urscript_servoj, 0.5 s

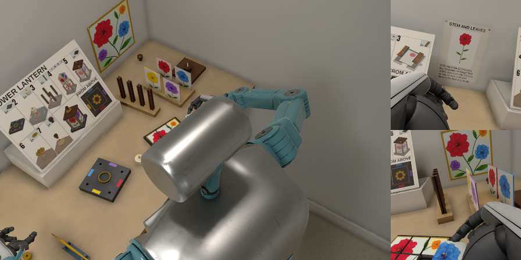R joints 40 64 -69 66 -10 30 136, 507 -379 72, 14 78 -62, 99 -17 0, 28, tips 15 17 125, 16 75 126, 7 45 63. L joints 21 93 -51 118 -15 -16 164, 462 371 204, 44 -65 -62, -83 -56 0, 39, tips 15 -10 125, 15 -83 126, 6 -44 74. Torso joints 383. Base. Camera -222 281 1279, 44 -41 -80, -69 -72 -2
servoj([0.7068, 1.1101, -1.2002, 1.1582, -0.1822, 0.5225, 2.3754]) # right
rq_move(180) # right
set_thumb([0.015, 0.017, 0.125]) # right
set_index([0.016, 0.075, 0.126]) # right
set_middle([0.007, 0.045, 0.063]) # right
servoj([0.3746, 1.6163, -0.8899, 2.0575, -0.2661, -0.2785, 2.8675]) # left
rq_move(153) # left
set_thumb([0.015, -0.010, 0.125]) # left
set_index([0.015, -0.083, 0.126]) # left
set_middle([0.006, -0.044, 0.074]) # left
set_torso([0.383])
set_base([0.000, 0.000, 0.0000])

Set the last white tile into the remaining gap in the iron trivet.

servoj([0.7511, 1.0171, -1.2318, 1.0084, -0.2351, 0.6561, 2.3533]) # right
rq_move(221) # right
set_thumb([0.016, 0.026, 0.123]) # right
set_index([0.016, 0.066, 0.125]) # right
servoj([0.3749, 1.6160, -0.8906, 2.0568, -0.2686, -0.2777, 2.8697]) # left
rq_move(151) # left
set_index([0.015, -0.084, 0.126]) # left
set_middle([0.006, -0.044, 0.075]) # left
set_base([0.000, 0.000, 0.0002])
